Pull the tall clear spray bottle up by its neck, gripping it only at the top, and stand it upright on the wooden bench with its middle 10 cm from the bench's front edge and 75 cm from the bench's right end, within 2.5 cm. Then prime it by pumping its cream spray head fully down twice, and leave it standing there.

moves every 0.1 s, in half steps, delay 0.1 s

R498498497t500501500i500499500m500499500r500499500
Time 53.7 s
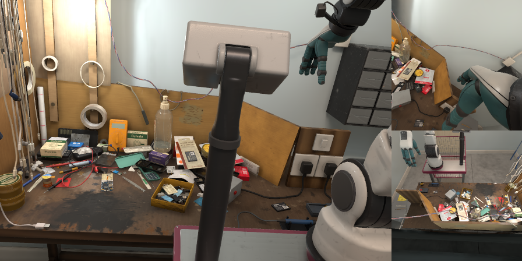C523 R583539450500600500495500600096t515488623i521606624m504606625r487607622e592475328

R489500502t500512501i500488501m500488500r500488500
R480502509t500511501i500487501
R459506521502500499500t500515501i500486501m500488500r500489500
R437512531504500499500t500513500i500488500m500488500r500489500
R419518541t500512500i500489500m500488500r500488500
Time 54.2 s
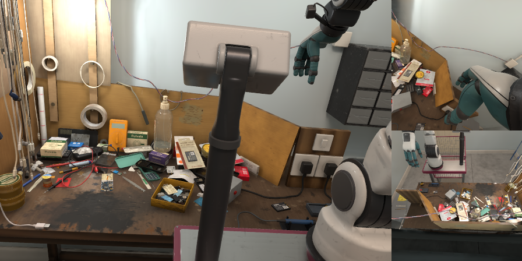C523 R577540454500600500495500600075t515502624i521591626m504593625r488594622e591474331

R412520546503500501500t500502500i500501500m500499500r500493500
R406522550504500502500t501514499i500494499m500496499r500494500
R408520549506500501500t500501500i500499500m500499500r500497500
R408522549506500501500t501518498i500488499m500492499
R408522549t499497500i500499500m500497500
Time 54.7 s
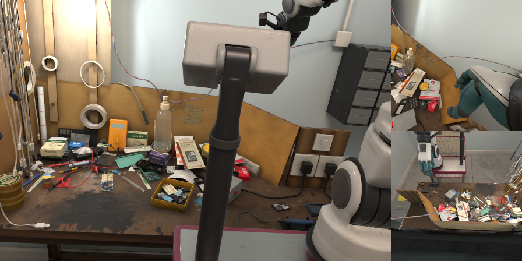C523 R553546468500600503495497600053t516515624i521582625m504584625r488582622e585470348

R409520548506500501500i500501500m500498500
R409520548
R406522547506500501500
R408522549
R409520548504500502500
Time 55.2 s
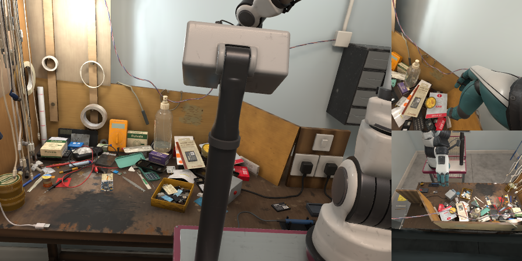C523 R529553482500600507495493600053t515513624i521581625m504581625r488582622e584469374

R408520549506498501500
R408520549
R409522548504500499500
R409522548506500501500
R406522550
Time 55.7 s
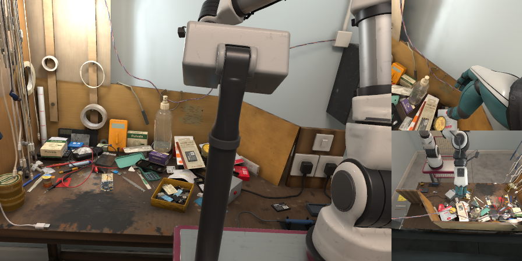C523 R504559496500600510495490599053t515513624i521581625m504581625r488582622e581476405

R412524548504500502500
R414530547
R427532538503500501500
R446538530
R466536518
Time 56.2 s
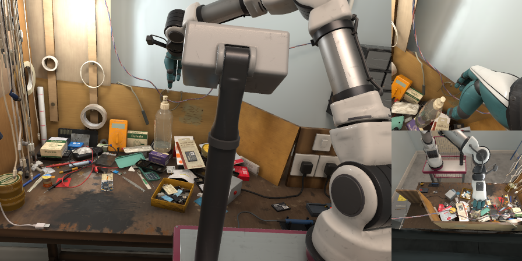C523 R481569509500599512495488599053t515513624i521581625m504581625r488582622e563492427

R486526507
R493514500
R499504498
hold
hold
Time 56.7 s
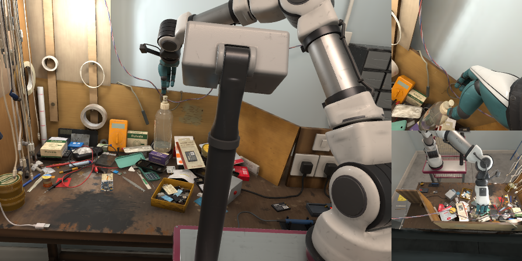C523 R479573510500599512495488599053t515513624i521581625m504581625r488582622e561494429

hold
hold
hold
R501494497
hold
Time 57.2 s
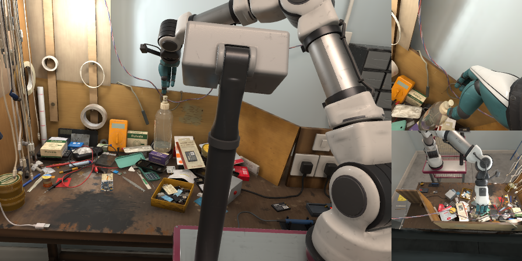C523 R479573510499599512495488599053t515513624i521581625m504581625r488582622e561494429

hold
hold
R502510499t500505500i500495500m500495500r500495500
R502524499
R502542499i500495500r500495500e497514517
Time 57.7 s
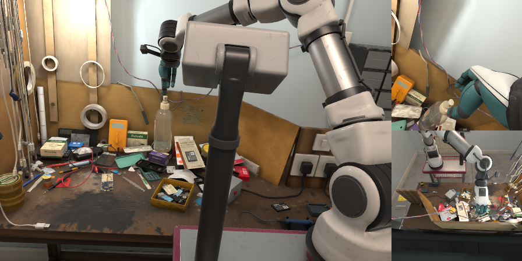C523 R479574511499599512495488599049t515515624i521579625m504579625r488580622e561494429

R502554499t500504500i500495500m500495500r500495500
R502554499t500504500i500495500r500495500
R499544498i500495500m500495500r500495500
R501528497t500504500i500495500m500496500r500495500
R501514497t500504500i500495500m500496500r500495500
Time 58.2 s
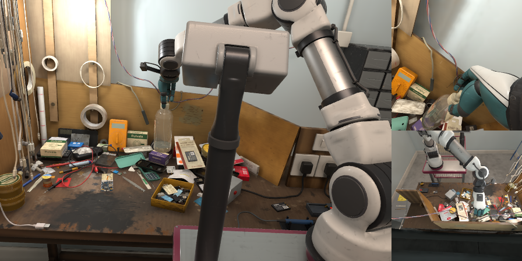C523 R479588511500599512495488599036t515521624i521572625m504572625r488572622e559498433

Rt500504500i500495500m500496500r500495500
R499500498t500504500i500495500m500496500r500495500
Rt500504500i500495500m500496500r500495500
Rt500504500i500495500m500496500r500495500
Rt500501500i500499500m500501500r500496500
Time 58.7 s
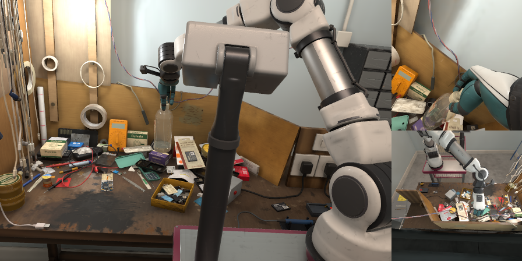C523 R479589511500599512495488599026t515525624i521565626m504567625r488564622e558499433

Rt501509498i500495498m500499499
Rt502517495i500491497m500497498
Rt502522493i499488496m500494498
R501494497t501514497i499492498m500496499
R501482497t501512497i499491498
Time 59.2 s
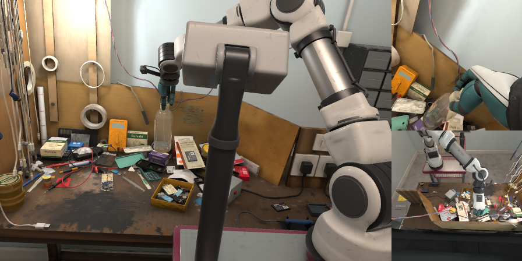C523 R479589511500599512495488599023t515528624i521565625m504567625r488561622e558499433

R501462497
R501434497i500491497
R500414493t501514496i500490497m501495498
R492408471t501516495i499489496e515472473
R484418445t501518494i499489496m500494498e511470466
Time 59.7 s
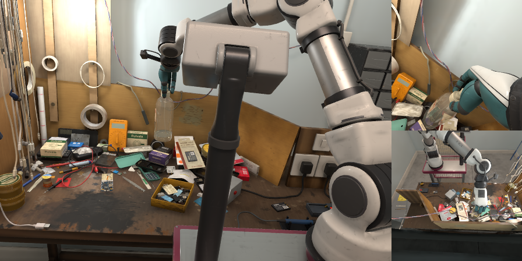C523 R479575510499599512495488599023t515527624i522565625m504567625r488561622e560495430

R476454419t502519494i499488496m500494498
R472492403
R468512391
R470518392
R469520395e481490472
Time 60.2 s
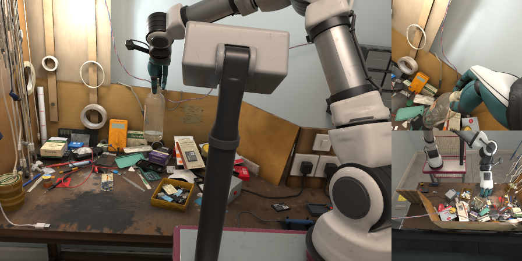C523 R472569486499599513495487599023t515527624i521564625m504567625r488561622e560487419

R469518395e479494476
R470518397e476496475
R469518395e473498475
R470520392
R471518394
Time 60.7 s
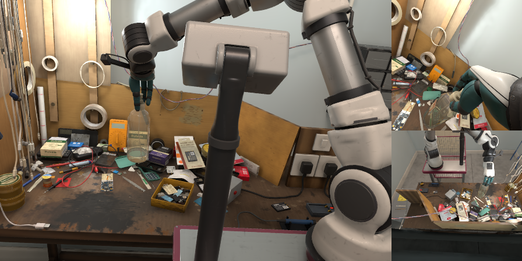C523 R463575459499599513495487599023t515527624i521564625m504567625r488561622e554485411

R468520391
R470524397
R472538403
R476552419e453526498
R484562445
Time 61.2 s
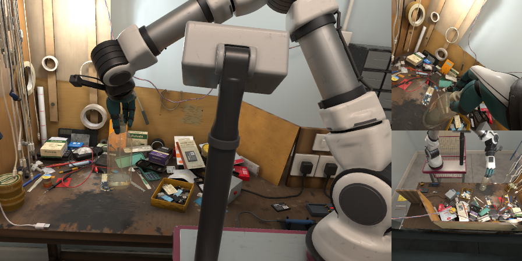C523 R455583432499599513495487599023t515527624i521564625m504567625r488561622e544487404

R493562468
R498546487
R499530496
R502514499
hold
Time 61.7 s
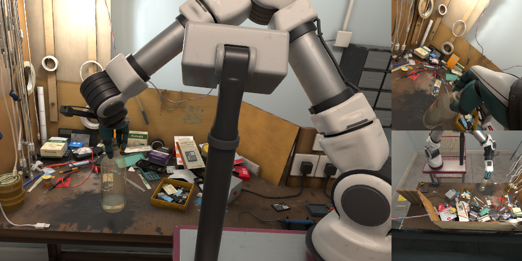C523 R453597427500599512495488599023t515527624i521564625m504567625r488561622e535493406

hold
hold
hold
hold
R501498497
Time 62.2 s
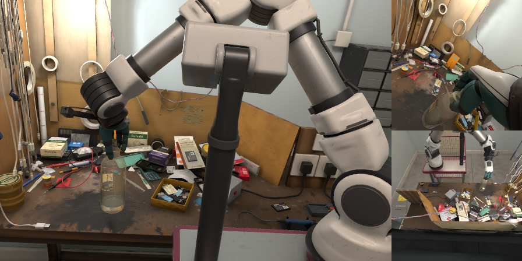C523 R454597427500599512495488599023t515527624i521564625m504567625r488561622e535493406

R501502497
R502504499
R502506499
R502508499
R501508497
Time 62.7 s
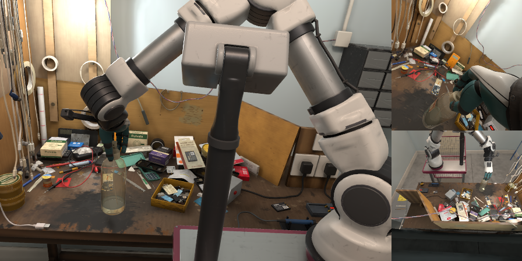C523 R454598427499599512495488599023t515528624i521564625m504567625r488561622e534494407

R501496497
hold
hold
hold
hold
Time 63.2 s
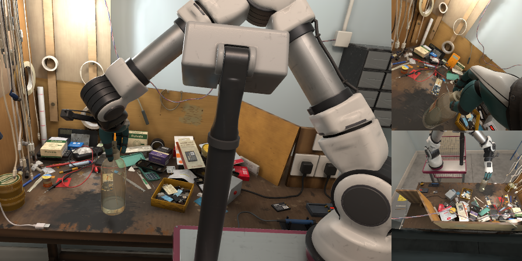C523 R453598427500599512495488599023t515528624i521564625m504567625r488561622e534494406

hold
R502498499t501513497i499492498m500495499
R502500499t500504499i500498499m500499499
R502498499t500499500i500501500m500501500r500501500
R501494497t500497500i500503500m500503500r500504500
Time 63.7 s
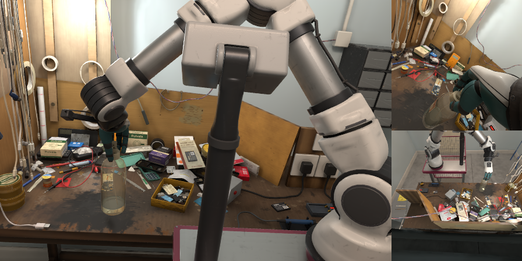C523 R454598427499599512495488599024t515527624i521565625m504567625r488561622e534494407

R501482497t500495500i500506500m500505500r500507500
R502466499t500486500i500516500m500515500r500514500
R502440503493500500500t500488500i500513500m500511500
R502424511487500499500t500492500i500508500m500507500r500512500
R503438532486500500500r500507500
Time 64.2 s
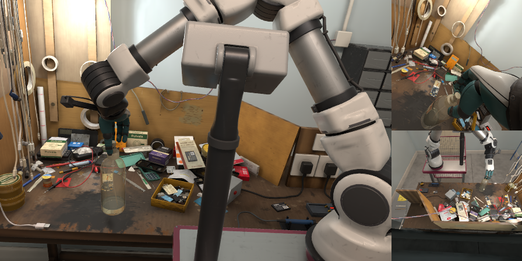C523 R454590427500600509495491599051t515514624i521580625m504581625r488575622e537491405

R504470548487500499500
R506490547490500500500
R503496529
R502498513498500501500
hold
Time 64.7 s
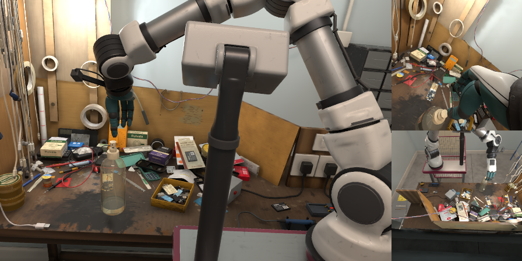C523 R454584437500600500495500600052t514513624i521580625m504581625r488580622e544489409

R502498499500500500500
hold
R501500497
R501508497e495508511
R499518498
R500528500
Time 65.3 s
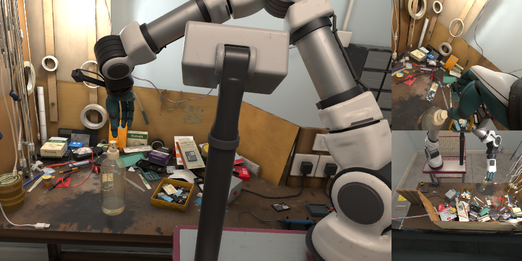C523 R454585437500600500495500600052t514513624i521580625m504581625r488580622e544490410

R501530497
R502520496
Rt501500501
hold
R502512499
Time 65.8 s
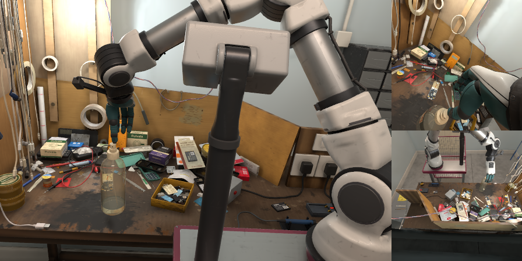C523 R454589437499600499495501600052t515514624i521580625m504581625r488580622e543491411

R502510499
R501498497
R501484497
R501480497
R501484497
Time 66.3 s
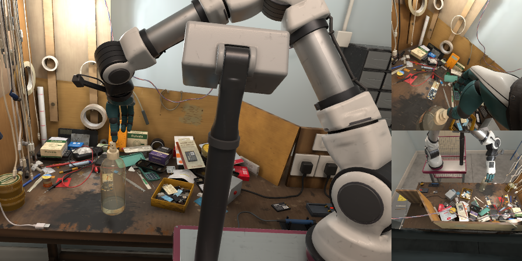C523 R454587437500600499495501600052t515513624i521580625m504581625r488580622e543490411

R501492497
R501506497
R502522499
R502528499
R502518499
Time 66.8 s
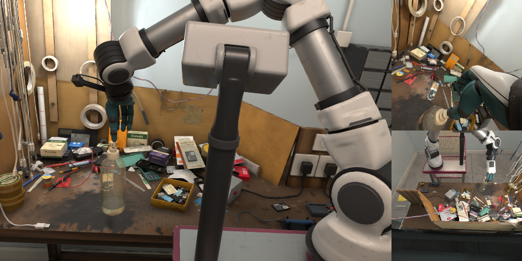C523 R454588437500600500495500600052t515513625i521580625m504581625r488580622e543491411

R502514499
hold
Rt500501500
R503512498
R503502498
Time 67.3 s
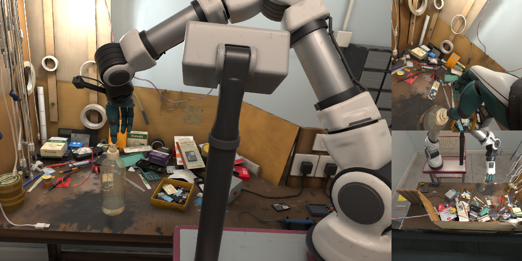C523 R454589437499600498495502600053t515513624i521580625m504581625r488580622e543491411

R502486499
R499458503
R500432507t499501500e520484491
R500414514e526482492
R500410522e526484492
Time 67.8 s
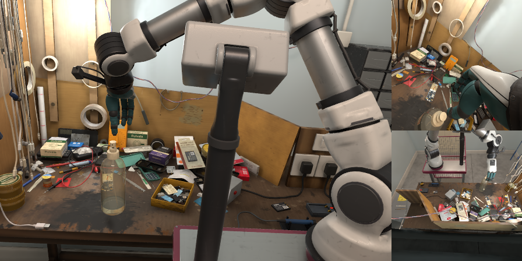C523 R454579438500600500495500600052t515513624i521580625m504581625r488580622e547488409

R499422523
R499440520
R500458514
R501474509
R501486504
